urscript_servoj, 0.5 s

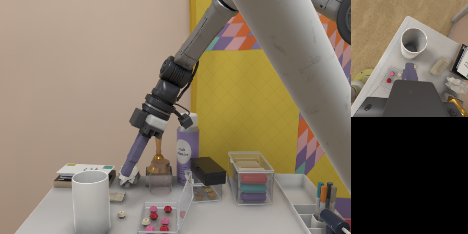R joints -3 31 24 81 41 38 -102, 533 127 131, 20 41 -89, 95 -30 8, 0. Camera -128 531 425, 75 -62 -22, -63 -77 0
servoj([-0.0578, 0.5335, 0.4184, 1.4084, 0.7129, 0.6618, -1.7718])
rq_move(255)

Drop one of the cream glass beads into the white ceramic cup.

servoj([-0.0459, 0.5901, 0.4232, 1.3676, 0.7428, 0.6559, -1.7553])
rq_move(169)
